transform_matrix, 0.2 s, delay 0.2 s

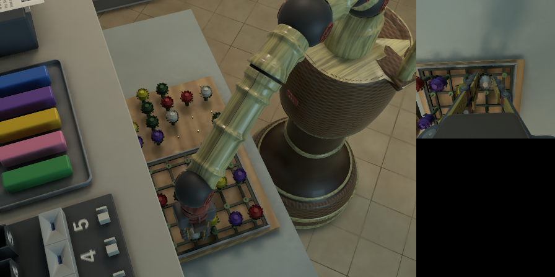R 732 272 84, 0 0 -100, 98 -18 0, 33. Camera 941 637 1272, -28 -43 -86, -86 51 2
matrix: 0.183 0.983 -0.003 0.732 0.983 -0.183 -0.004 0.272 -0.004 -0.003 -1.000 0.084; gripper: 0.033

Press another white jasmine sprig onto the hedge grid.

matrix: 0.183 0.983 -0.004 0.732 0.983 -0.183 -0.003 0.272 -0.004 -0.003 -1.000 0.084; gripper: 0.048
